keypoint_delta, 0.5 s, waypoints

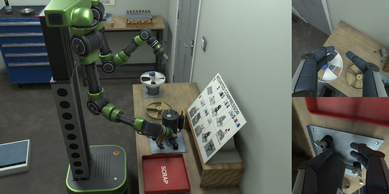R 135 1148 1119, 20 94 26, -93 27 -26, 46, tips 0 -30 145, 12 33 147, -12 32 146. L 143 898 1684, 45 85 28, 52 0 -85, 29, tips 0 23 146, 12 -22 146, -12 -22 147. Base. Camera 2017, 0 59 81, 100 -1 0

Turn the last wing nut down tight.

R529501506504498502496500499t500495500i500500500m500500500 L500500501503500495498500503t500500500i500499500m500500500 B500500500
